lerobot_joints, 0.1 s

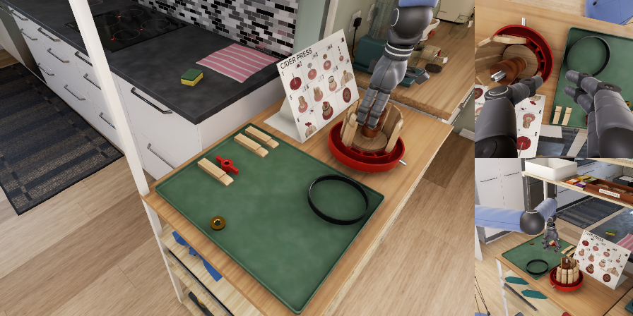R joints 100 58 -109 113 -78 0 33, 682 -387 234, 3 0 -100, -35 94 -1, 40, tips 0 -32 177, 15 30 178, -15 30 178. Torso joints 908. Base. Camera 295 296 736, 61 -38 -69, -53 -85 -1
{"j1.pos": 100.3, "j2.pos": 58.5, "j3.pos": -108.8, "j4.pos": 113.1, "j5.pos": -77.8, "j6.pos": -0.4, "j7.pos": 33.2, "grip.pos": 26, "thumb_x.pos": 0.0, "thumb_y.pos": -32.1, "thumb_z.pos": 176.6, "index_x.pos": 15.2, "index_y.pos": 30.5, "index_z.pos": 178.2, "middle_x.pos": -15.2, "middle_y.pos": 30.5, "middle_z.pos": 178.2, "t1.pos": 907.5, "forward.pos": 0.0, "left.pos": 0.0, "turn_left.pos": 0.0}

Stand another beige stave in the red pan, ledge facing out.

{"j1.pos": 99.6, "j2.pos": 53.6, "j3.pos": -110.4, "j4.pos": 109.2, "j5.pos": -75.2, "j6.pos": -0.2, "j7.pos": 9.9, "grip.pos": 26, "thumb_x.pos": 0.0, "thumb_y.pos": -32.3, "thumb_z.pos": 176.5, "index_x.pos": 15.2, "index_y.pos": 30.8, "index_z.pos": 178.1, "middle_x.pos": -15.2, "middle_y.pos": 30.8, "middle_z.pos": 178.2, "t1.pos": 907.7, "forward.pos": 0.0, "left.pos": 0.1, "turn_left.pos": 0.0}
